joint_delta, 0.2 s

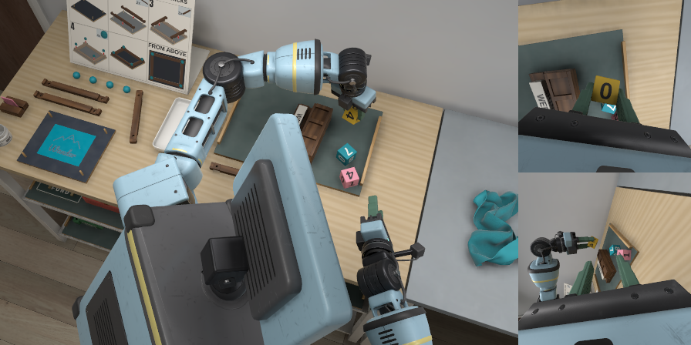R joints 108 25 -82 112 38 -35 -71, 528 111 184, 45 83 -34, 23 -47 -85, 42. L joints 127 55 -92 78 -92 83 -128, 622 414 133, 19 1 -98, 47 -88 8, 39. Torso joints 346. Base. Camera 112 -260 1295, 15 45 -88, 94 -35 -2

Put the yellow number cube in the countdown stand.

L494501512468573563492490 B500500500
